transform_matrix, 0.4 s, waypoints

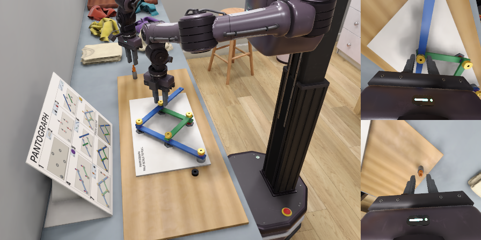R 557 -344 884, 0 0 -100, 65 -76 0, 29. L 466 -37 855, 0 0 -100, -75 66 0, 31. Base. Camera 540 924 1541, -12 -77 -63, -98 18 -3
right matrix: 0.761 0.649 0.003 0.557 0.649 -0.761 0.004 -0.344 0.005 -0.001 -1.000 0.884; gripper: 0.029
left matrix: -0.663 -0.749 -0.002 0.466 -0.749 0.663 0.000 -0.037 0.001 0.001 -1.000 0.855; gripper: 0.031
base: 0.000 0.000 0.000

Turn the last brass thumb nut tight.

right matrix: 0.761 0.649 0.003 0.557 0.649 -0.761 0.003 -0.344 0.004 0.000 -1.000 0.884
left matrix: 0.112 -0.994 -0.003 0.467 -0.994 -0.112 0.000 -0.038 -0.001 0.003 -1.000 0.855
base: -0.001 0.000 -0.001
